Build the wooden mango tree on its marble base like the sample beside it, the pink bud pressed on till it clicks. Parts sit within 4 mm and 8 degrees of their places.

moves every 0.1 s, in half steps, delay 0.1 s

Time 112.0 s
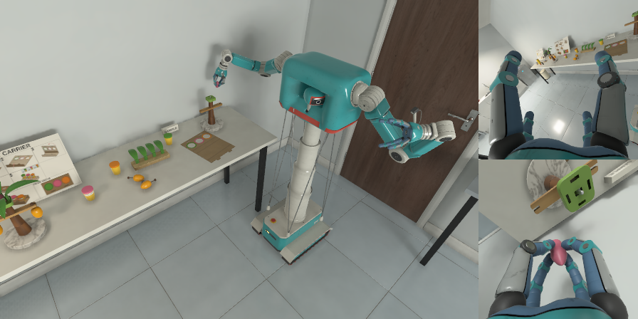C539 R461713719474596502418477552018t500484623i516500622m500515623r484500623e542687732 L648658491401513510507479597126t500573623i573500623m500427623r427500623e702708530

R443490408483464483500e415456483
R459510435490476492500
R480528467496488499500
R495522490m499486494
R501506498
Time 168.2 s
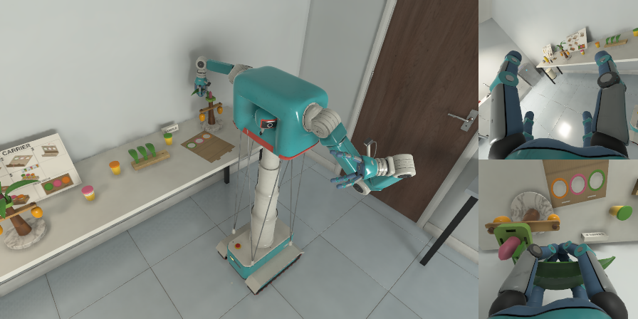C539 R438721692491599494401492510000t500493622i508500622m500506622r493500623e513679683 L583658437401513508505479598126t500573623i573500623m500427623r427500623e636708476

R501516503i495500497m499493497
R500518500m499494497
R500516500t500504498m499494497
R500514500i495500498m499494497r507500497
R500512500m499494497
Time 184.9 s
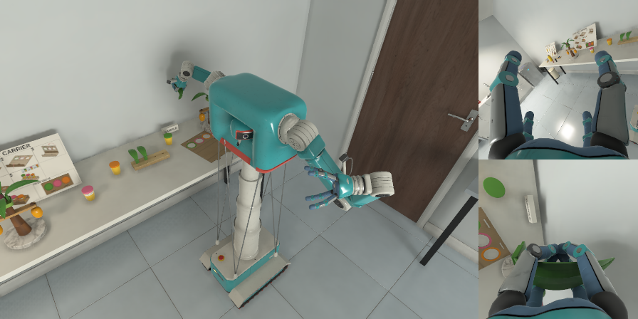C539 R407701676459583537518468593000t500494622i507500622m500507622r493500622e494688653 L556658414401513507505479598126t500573623i573500623m500427623r427500623e609708454

R568496600471500467500i488498493m501491495r509498495
R568496600471500467500i488498493m501491495r509498495
R568496600475498470500i488498493m501491495r509498495
R568498600480500474500i488498493m501491495r509498495
R570504601484500479500i488498493m501491495r509498495e473472516
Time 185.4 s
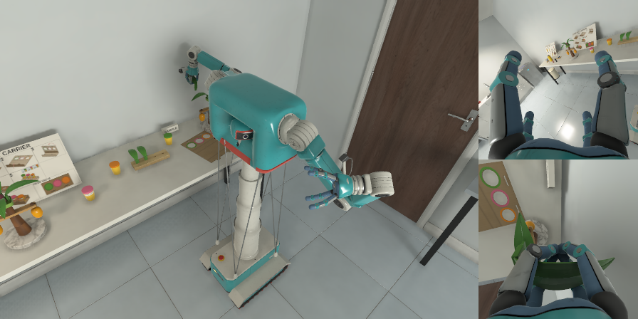C539 R426701703485598514511488599000t500494622i507500622m500507622r493500622e493672661 L556658414401513507505479598126t500573623i573500623m500427623r427500623e609708454

R568516596488500485500t500508495i488498493m501491495r509498495e473486510
R555550572493500491500i488498493m501491495r509498495
R539580546i488498493m501491495r509498495
R522580521501500498500i488498493m501491495r509498496
R509558503i488498493m501491495r509498496
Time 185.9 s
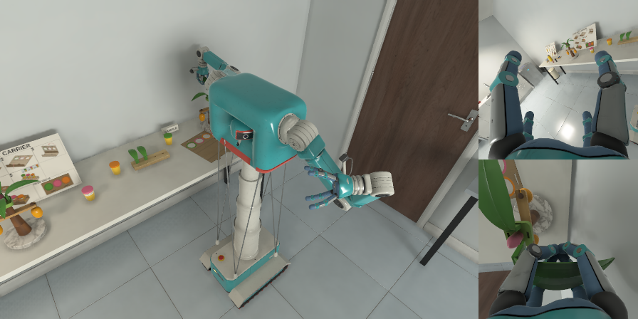C539 R439715720492599507510494599000t500494622i507500622m500507622r493500622e489674661 L556658414401513507505479598126t500573623i573500623m500427623r427500623e609708454

R501530496i488498492m501491495r509498495
Ri488498493m501491495r509498495
Ri488498493m501491495r509498495
R500498500i488498493m501491495r509498495
R500500500t500507496i489498494m501492496r508498496
R501504498503500499500t500506497i490498495m501494497r506498497
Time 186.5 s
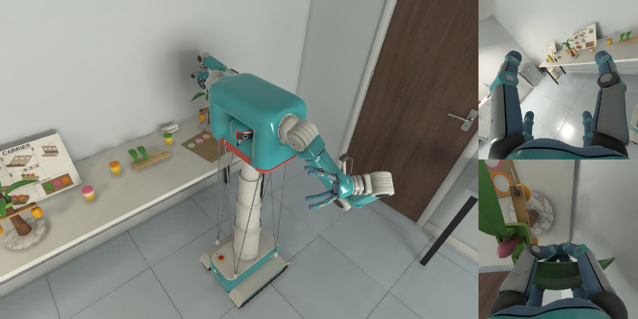C539 R440719720493599508510493599000t500494622i507500622m500507622r493500622e489676660 L556658414401513507505479598126t500573623i573500623m500427623r427500623e609708454

R501510496504500495500t500505497i491498495m501495497r505498497
R502512494504500495500i492498495m501496498r504498498
R499514496504500495500i492498496m501496498r504498498
R501516498i493498496m501496498r504498498
R501516498t500504498i493498497m501497499r503498499
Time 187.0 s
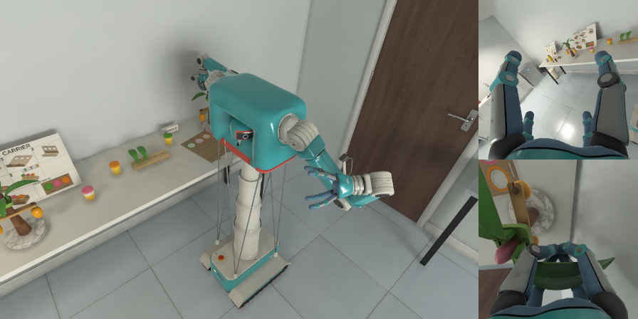C539 R440723719496599511509490599001t500493622i507500622m500507622r492500622e490678659 L556658414401513507505479598126t500573623i573500623m500427623r427500623e609708454

R501516498i493498497m501497499r503498499
R500514500i493498497m501497499r503498499
R500512500i493498496m501496498r504498498
R500512500i493498496m501496498r504498498
Ri493498496m501496498r504498498
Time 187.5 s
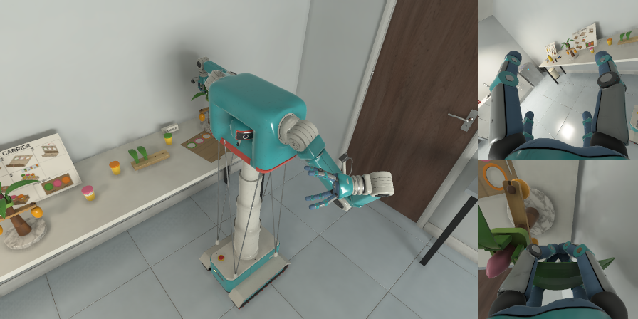C539 R440727719496599511509490599001t500493622i507500622m500508623r491500622e490680659 L556658414401513507505479598126t500573623i573500623m500427623r427500623e609708454

Ri493498497m501497499r503498499
Ri493498497m501497499r503498499
Ri493498497m501497499r503498499
Rt500503498i495499497m501497498r503499499
Rt500501499i498500499m500499499r501500499
Rt500499500i501500500m500501500r499500500
Rt500498500i502500500m500502500r498500500
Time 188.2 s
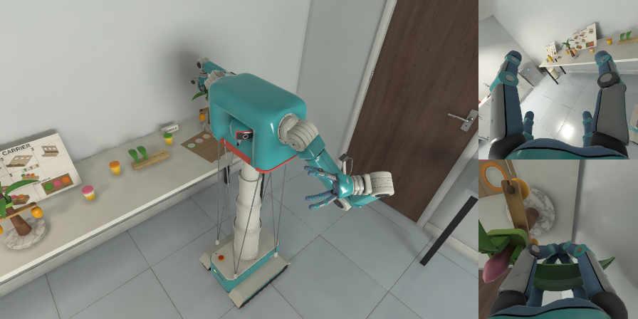C539 R440728719496599511509490599003t500492622i508500623m500509623r491500622e489680659 L556658414401513507505479598126t500573623i573500623m500427623r427500623e609708454

Rt500497500i503500500m500503500r496500500
Rt500496500i504500500m500504500r495500500
Rt500494500i507500500m500507500r494500500
Rt500495501r496500501
Rt500496501
Rm500502501
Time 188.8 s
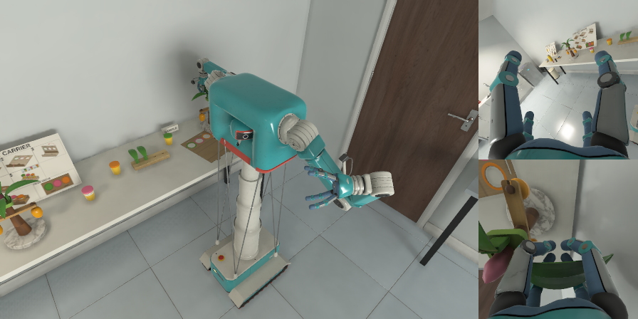C539 R440728719496599511509490599019t500484623i516500623m500516623r484500623e490680658 L556658414401513507505479598126t500573623i573500623m500427623r427500623e609708454

Rt500495500i505500500m500504500r495500500
R500494500t500487500i513500500m500512500r487500500
R500490500t500480500i520500500m500520500r479500500
R498488499t500481500i520500500m500520500r480500500
R498488499m500514500
R500488500i507500500m500507500
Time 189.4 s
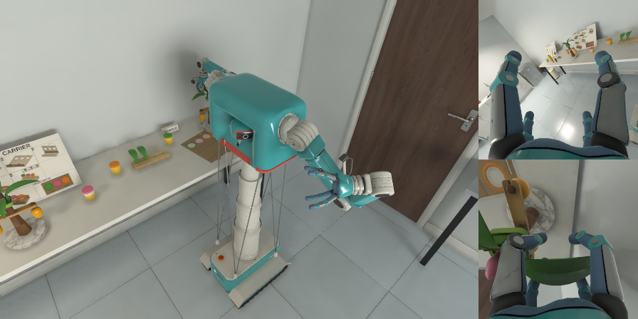C539 R440727719496599511509490599058t500464623i535500623m500535623r465500623e490679659 L556658414401513507505479598126t500573623i573500623m500427623r427500623e609708454

R500490500
R498490499
R498488499
R500488500
R500488500
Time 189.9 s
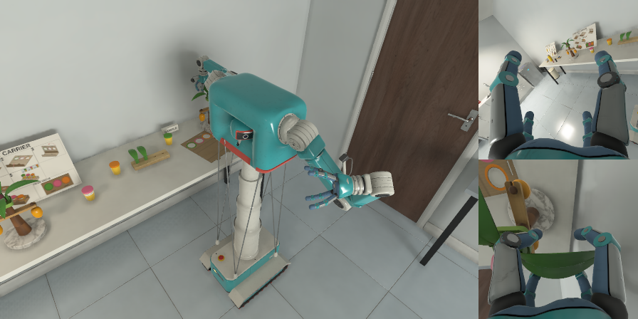C539 R440724719496599511509490599066t500460623i539500623m500539623r460500623e490678659 L556658414401513507505479598126t500573623i573500623m500427623r427500623e609708454

R500488500
R500486500
R500484500
R500482500
R500478500
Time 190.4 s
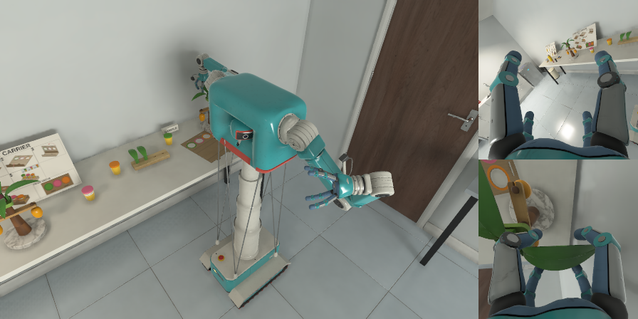C539 R440721719496599511509490599066t500460623i539500623m500539623r460500623e490676660 L556658414401513507505479598126t500573623i573500623m500427623r427500623e609708454

R500474500
R500480500
hold
hold
hold
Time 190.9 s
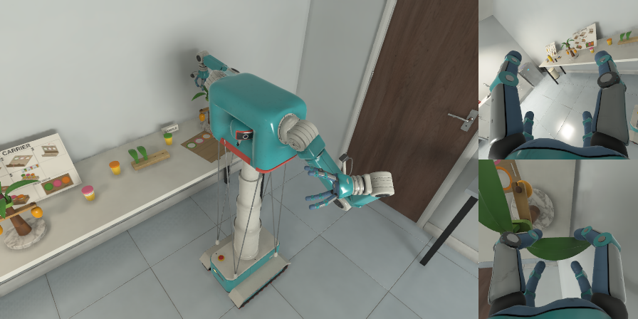C539 R440717719496599511509490599066t500460623i539500623m500539623r460500623e491675660 L556658414401513507505479598126t500573623i573500623m500427623r427500623e609708454

R498486499
R496474494500498500500
R483464477500492500500
R465460456501486498500t500501500i499500500m500498500r502500500
R442474431503474499500i500500501m500499500r501500500
R427492413506460502500
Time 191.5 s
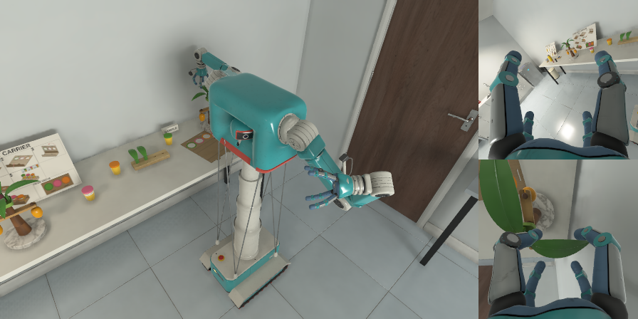C539 R435709712496599511501489599065t500461623i539500623m500539623r461500623e491673661 L556658414401513507505479598126t500573623i573500623m500427623r427500623e609708454

R423502405511450506500m500501500
R424504403518444510500
R426506404524442515500i500500499e504540482
R425506406530440517500e498556476
R431506412535440516500e499554474
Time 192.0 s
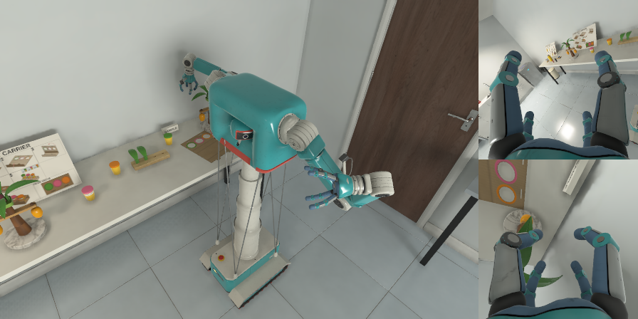C539 R414711686480595522456471585065t500461623i539500623m500539623r461500623e491684656 L556658414401513507505479598126t500573623i573500623m500427623r427500623e609708454

R434506415539442516500e494558470
R436506418544444513500e492546476
R434506417548444508500e487522489
R431506412549442498500
R426506408548440489500
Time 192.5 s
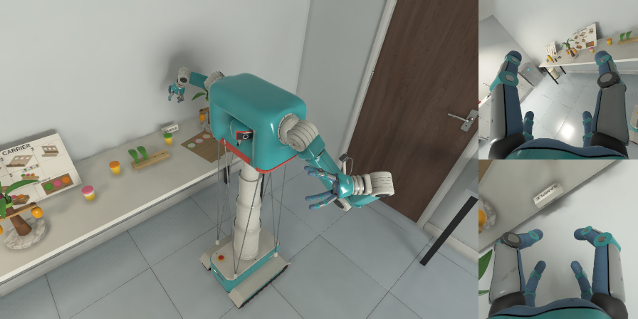C539 R395712663453579540427440532065t500461623i539500623m500539623r461500623e487692653 L556657414401513507505479598126t500573623i573500623m500427623r427500623e609708454

R423504407542438477500
R423504407533438465500
R426504410524442457500
R428506415515444450500
R432506421505446449500
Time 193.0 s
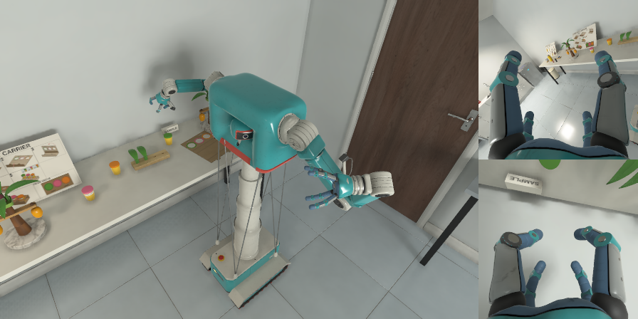C539 R375714638452580537413464466065t500461623i539500623m500539623r461500623e455681658 L556658414401513507505479598126t500573623i573500623m500427623r427500623e609708454

R435508426499448449500
R438518429494448451500
R440530430491448454500
R443552433487444459500
R445572438484442462500
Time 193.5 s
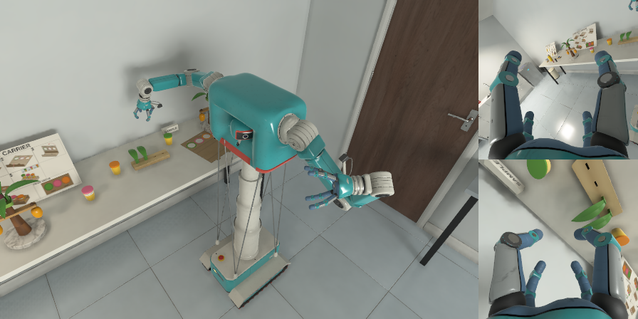C539 R358721617480597517433499426065t500461623i540500623m500539623r461500623e426673648 L556658414401513507505479598126t500573623i573500623m500427623r427500623e609708454

R452590445485444469500
R457600449488446479500
R463606455491450488500
R469604462494458494500
R486586478497472497500
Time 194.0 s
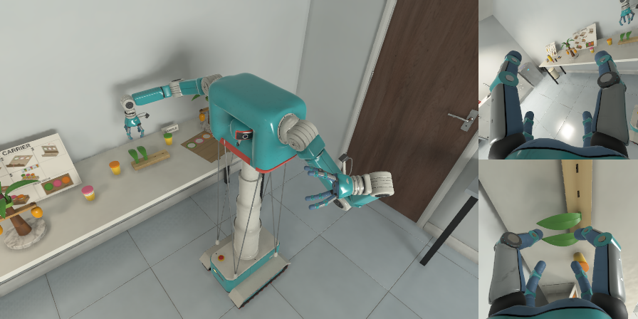C539 R346748603498600501476501403065t500461623i540500623m500539623r461500623e412686629 L556658414401513507505479598126t500573623i573500623m500427623r427500623e609708454

R501560496500486500500
R507528505
R503506503
R500498500
hold
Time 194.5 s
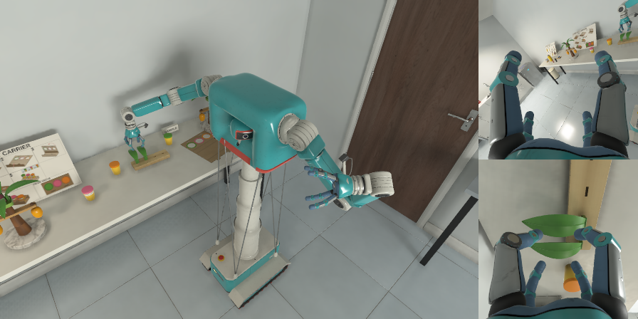C539 R346759601499600501486501401065t500461623i540500623m500539623r461500623e412689626 L556658414401513507505479598126t500573623i573500623m500427623r427500623e609708454

R502500501
R510512508
R518526515
R521534518
R519534517
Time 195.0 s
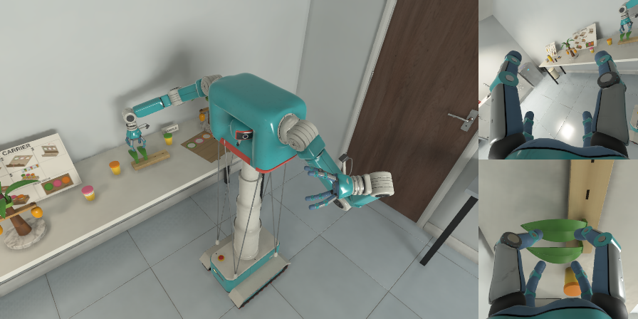C539 R348763603499600501486500401065t500461623i540500623m500539623r461500623e415691628 L556658414401513507505479598126t500573623i573500623m500427623r427500623e609708454

R515530512t500504499i494500499m500494499r506500499
R508528507t500503500i497500500m500497500r503500500
R507528505t500501500i499500500m500499500r501500500
R505526504t500503500i495500500m500495500r505500500
R505522504t500507499i489500498m500489498r511500498
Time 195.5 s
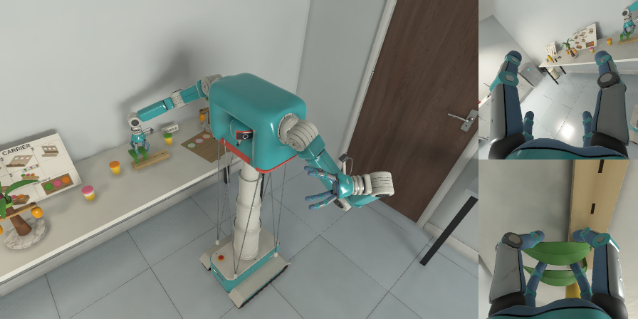C539 R351772606499600501486500401059t500464623i537500623m500536623r464500623e417695627 L556658414401513507505479598126t500573623i573500623m500427623r427500623e609708454

R504522501i491500498m500490498r510500498
R504520501t500509498i489500497m500488497r512500497
R504516501t500506499i494500499m500494499r506500499
R502512501t500502501i500500502m500500502r500500502
R498508499t500497501i503500502m500503502r497500502
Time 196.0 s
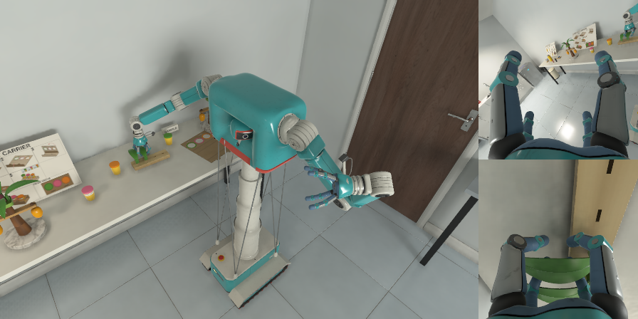C539 R352778606499600501486500401035t500474621i524500620m500523620r477500621e417697625 L556658414401513507505479598126t500573623i573500623m500427623r427500623e609708454

R498504499t500502500i497500500m500497500r503500500
R498502499t500503501i498500501m500497501r503500501
R498502499t500503501
Rt500503501i498500501m500498501r502500501
R498500499t500504501i497500501m500496501r504500501
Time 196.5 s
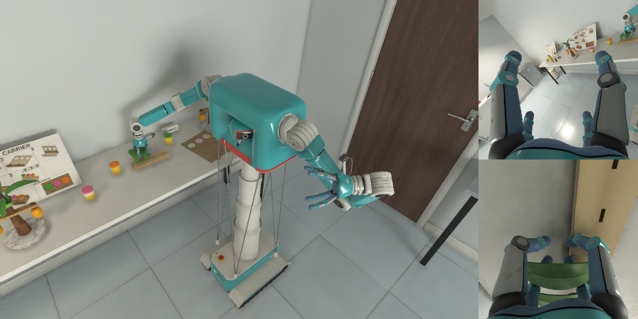C539 R352780606499600501486500401033t500476623i524500623m500523623r478500623e416698623 L556658414401513507505479598126t500573623i573500623m500427623r427500623e609708454

R496500499t500505500i496500500m500496500r505500500
R497500497t500505500i496500500m500495500r505500500
R497498497t500506500i495500500m500495500r504500500
Rt500504500i496500500
R500498500t500501499i499500499m500498499r502500499
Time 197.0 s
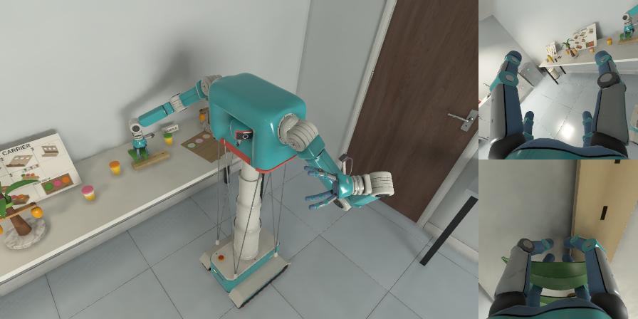C539 R351780605499600501486500401020t500483623i519500623m500517623r483500623e416698622 L556658414401513507505479598126t500573623i573500623m500427623r427500623e609708454

Rt500505498i493500498m500493497r508500497
R500498500t500504500i497500500m500496500r504500500
Ri497500501m500497501r504500501
Rt500503501i497500501m500498501r503500501
Rt500504500i496500500m500496500r505500500
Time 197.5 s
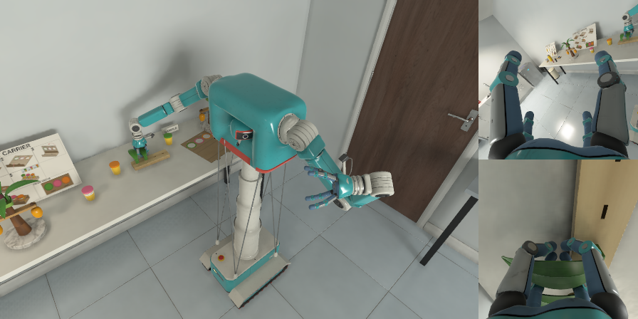C539 R350780605499600501486500401010t500488623i514500623m500512623r489500623e416698622 L556658414401513507505479598126t500573623i573500623m500427623r427500623e609708454

Rt500505500i495500500m500495500r506500500
Rt500505500i495500500m500495500r505500500
Rt500501499i499500499m500498499r502500498
Rt500504497i494500496m500493496r508500495
Rt500507495i490500494m500489493r513500492
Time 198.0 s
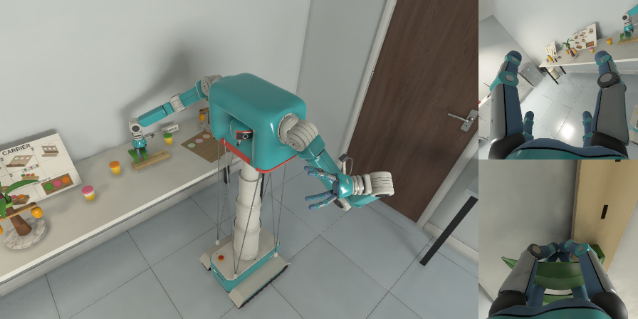C539 R351780605499600501486500401004t500492623i510500623m500509623r492500624e416698622 L556658414401513507505479598126t500573623i573500623m500427623r427500623e609708454

Rt500508495i489500494m500488492r513500492
Ri491500495m500489493
Ri492500496m500490494
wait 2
R500486500
R500470500
R502440501r512500493
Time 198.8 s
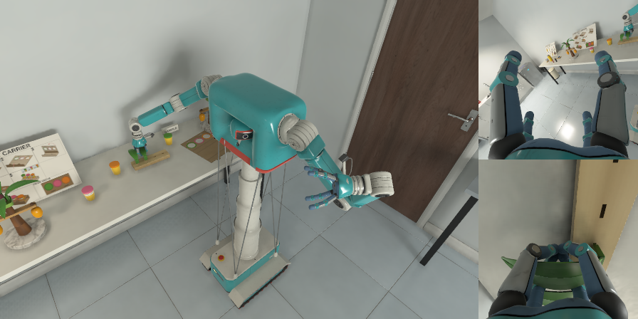C539 R351777605499600501486501401000t500493622i508500621m500507622r494500622e416697624 L556658414401513507505479598126t500573623i573500623m500427623r427500623e609708454

R500410500m499490495
R500390500500502500500m499490495
R500380500500506500500m499490494
R500374500500510500500m499490494
R500374500502512501500m499490494
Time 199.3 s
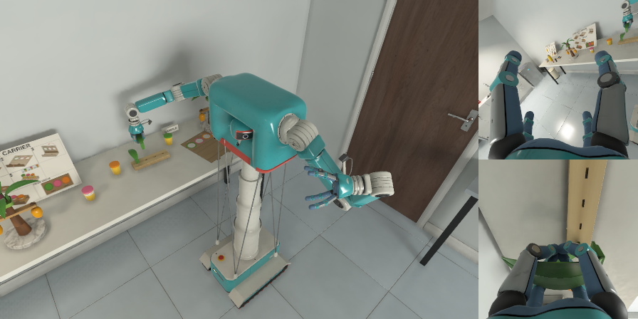C539 R351748605498600501482501402000t500493622i508500621m500507622r494500622e416683635 L556658414401513507505479598126t500573623i573500623m500427623r427500623e609708454

R502374501505516504500m499490494
R502374501508518507500m499490494
R504376501511520512500m499490494
R509378505513520517500m499490494e507444524
R529392525514522522500m499490494e529450538
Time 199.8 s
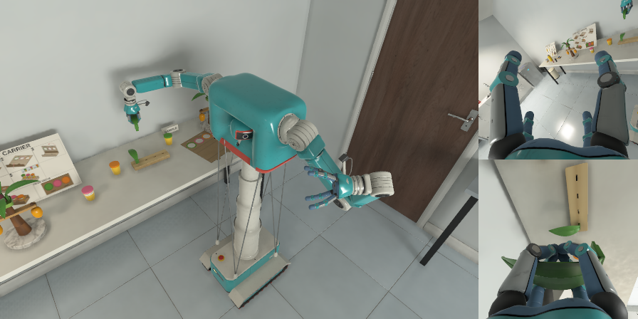C539 R352714606489599511465506407000t500493622i508500621m500507622r494500622e416667642 L556658414401513507505479598126t500573623i573500623m500427623r427500623e609708454

R552410546516522527500m498490495e554466551
R573444564517522531500m498490495e584500562
R585476577518524534500m498490494
R591492585517524536500m498490494
R593496586513524536500m498490494
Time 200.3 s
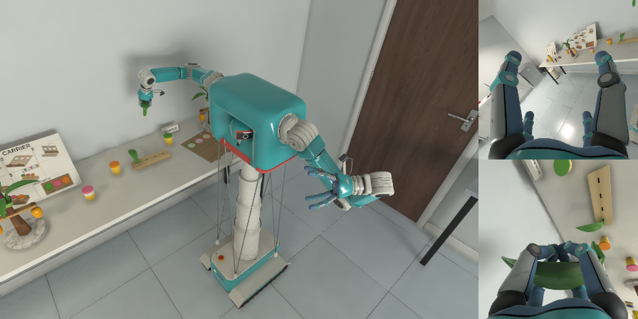C539 R371701624465589530444506418000t500493622i508500621m500507622r494500622e440668658 L556658414401513507505479598126t500573623i573500623m500427623r427500623e609708454

R593498586510526533500i493499497m498490494r513499493
R591498585506526530500m498490494
R590500583500524523500i493499496m498490494r513499492
R590498583494524517500i493499496m498490494r513499492e648542482
R589498584488526509500i493499496m498490494r513499492e627560460
